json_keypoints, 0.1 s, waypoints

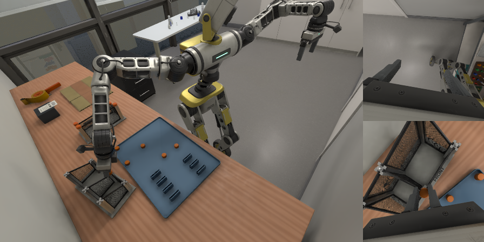R 129 -696 917, -13 -31 -94, -92 38 0, 22. L 300 431 1069, 0 0 -100, 0 -100 0, 110. Base. Camera 676 -583 1551, -63 34 -70, 58 80 -13
{"right": {"points": [144.6, -658.4, 1029.6, 148.8, -704.2, 916.8, 109.7, -688.0, 916.7]}, "left": {"points": [300.0, 431.0, 1189.0, 300.3, 366.1, 1069.0, 300.0, 496.1, 1069.0]}, "base": [0.0, 0.0, 0.000]}

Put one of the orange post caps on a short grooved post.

{"right": {"points": [144.9, -659.0, 1029.7, 156.1, -707.6, 916.7, 102.3, -684.8, 916.7]}, "left": {"points": [299.3, 430.7, 1189.2, 299.5, 365.7, 1069.1, 299.2, 495.7, 1069.2]}}
